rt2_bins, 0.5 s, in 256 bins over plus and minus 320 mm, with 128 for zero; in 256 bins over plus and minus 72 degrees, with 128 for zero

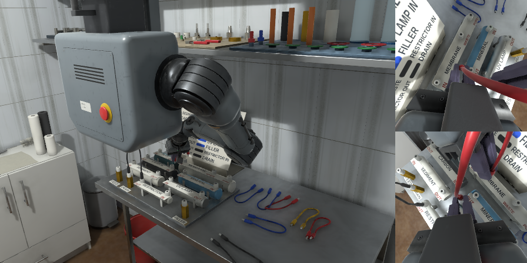R 403 250 1013, 29 52 -80, 87 -49 0, 12. L 496 272 1013, 15 -56 -82, -96 -27 0, 12. Base. Camera -465 -693 1615, 69 63 -35, 67 -74 -3

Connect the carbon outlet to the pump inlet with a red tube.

0 128 128 128 128 128 128 254 128 128 128 128 128 128 255 138 179 128
